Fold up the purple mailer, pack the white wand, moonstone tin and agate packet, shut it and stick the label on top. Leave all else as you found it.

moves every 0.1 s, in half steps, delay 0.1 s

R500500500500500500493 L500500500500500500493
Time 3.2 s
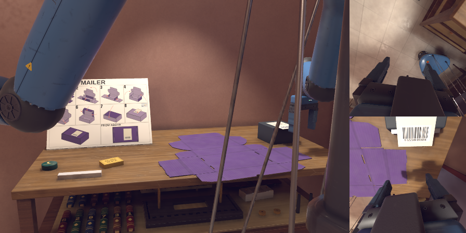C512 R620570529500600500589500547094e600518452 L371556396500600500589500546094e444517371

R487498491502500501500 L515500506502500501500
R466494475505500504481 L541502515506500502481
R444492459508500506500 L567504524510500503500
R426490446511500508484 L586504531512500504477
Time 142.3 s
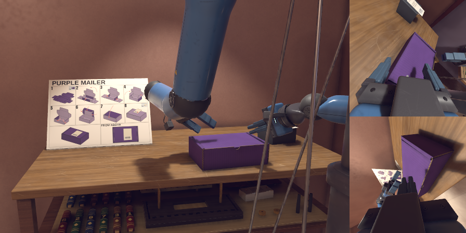C512 R566561499447546571529589464013e652523400 L529564520578560519548463420082e509525433

R582498567501522498504 L483486480520520520481
R583496566502522497500 L485492479520522520500
R584496564502524497505 L485492479520522520486
R583498563501524496500 L484492478520520520500
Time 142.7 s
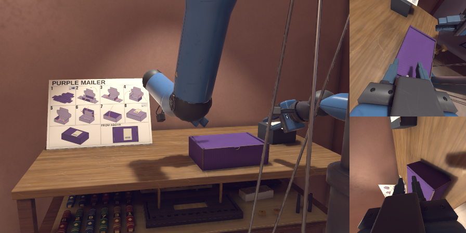C512 R584560513461546579524589460023e640524394 L525560515571568517538482409048e510526430

R583498563500522497504 L484492478519520519493
R583496563501522498500 L487492483514516515500
R583498563502522497505 L493496490509512511500
R583500563501524496500 L498498493505506506500
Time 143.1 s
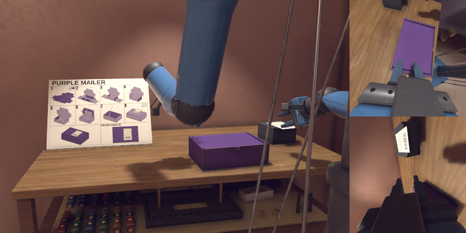C512 R602560527475546585519589457032e630527399 L521558511563576517526500403028e511528427

R577502561500522497500
R554518555500516497500
R529532548501510498500
R508534536
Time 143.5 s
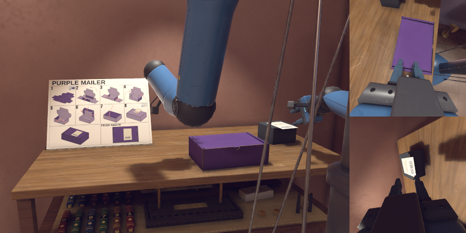C512 R618561540489546588514588455037e625530409 L521558510562577517523503403028e511528426

R497526520500502500500
R497514508
hold
hold
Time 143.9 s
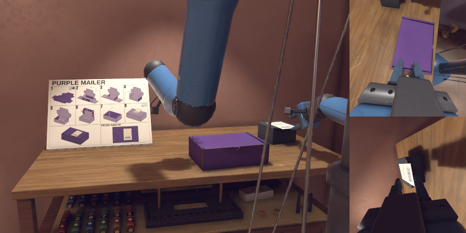C512 R619567546491546588513589455037e625531415 L521558510562577517523503403028e511528426

L500500500
R499500502
R498506513500498500500
R497512525
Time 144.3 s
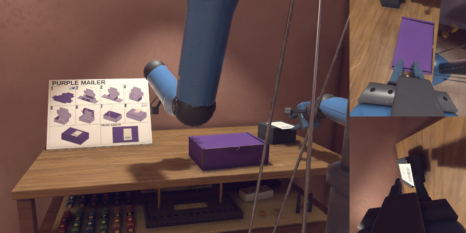C512 R619567546491546588513588455037e625531415 L521558510562577517523503403028e511528426

R496514526500498500500
R493512522
R495510521
R494510518
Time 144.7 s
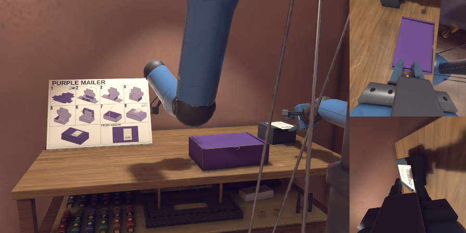C512 R617570551490546588514589456037e625532420 L521558510562577517524503403028e511528426

R496506512
hold
hold
R500500497500500500463
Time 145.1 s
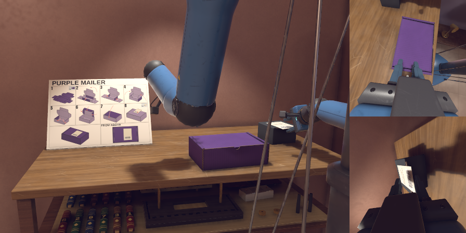C512 R617572554490546588514589456037e625532423 L521558510562577517524503403028e511528426

hold
hold
hold
hold
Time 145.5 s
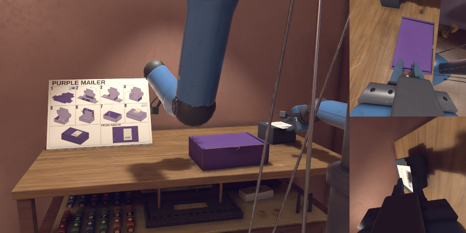C512 R617572554490546588514589456019e625532423 L521558510562577517524503403028e511528426

hold
R501504498
hold
hold
R502494497
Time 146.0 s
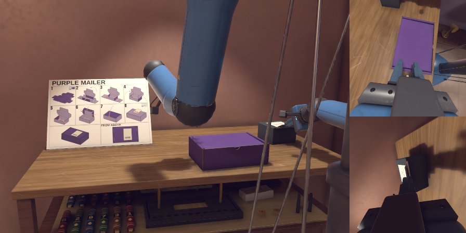C512 R616571554490545589514589456000e625532423 L521558510562577517524503403028e511528426

R505480496
R506452495
R501430491
R484424481
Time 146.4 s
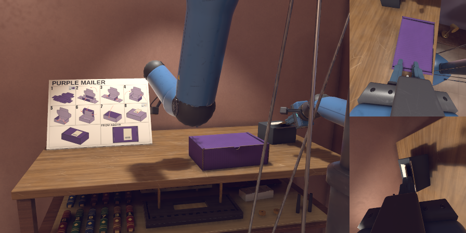C512 R617566554490546588514589456000e625532422 L521558510562577517523502403028e511528426

R461434469500502500500
R439462455
R423488446500502500500
R418500443500502500500
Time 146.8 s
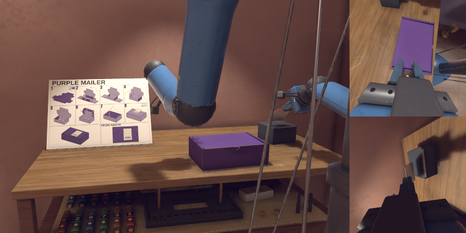C512 R609553547491546588514588455000e627532416 L521558510562577517523503403028e511528426

R418502440500502500500
R418502440500502500500
R419502441500502503500
R418502443500502503500
